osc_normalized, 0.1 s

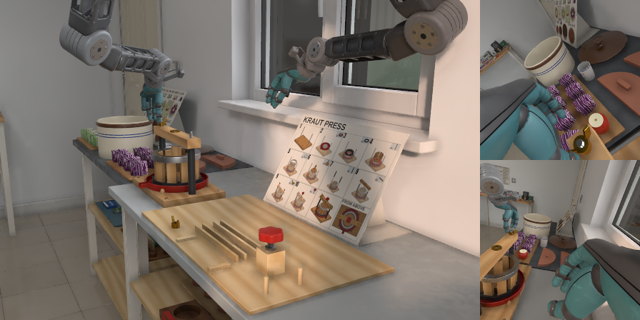R 399 -68 312, -3 45 -89, 87 45 20, 20, tips 15 29 124, 23 64 125, 6 64 126, -10 40 66. L 555 369 230, 0 1 -100, -81 -59 0, 53, tips 19 -11 125, 24 -80 126, 6 -79 125, -10 -40 66. Base. Camera -1045 -234 466, 96 18 -22, 18 -98 0

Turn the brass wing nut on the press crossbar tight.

[0.000, 0.000, 0.000, 0.000, 0.000, 0.000, 0.59, 0.000, 0.000, 0.000, 0.000, 0.000, 0.000, 0.000, 0.000, 0.000, 0.000, 0.000, 0.000, 0.065, 0.024, 0.002, -0.003, 0.001, -0.028, -0.09, -0.009, -0.004, -0.001, 0.000, 0.000, 0.000, 0.000, 0.000, 0.000, 0.000, 0.000, 0.000, 0.000, 0.000, 0.000]
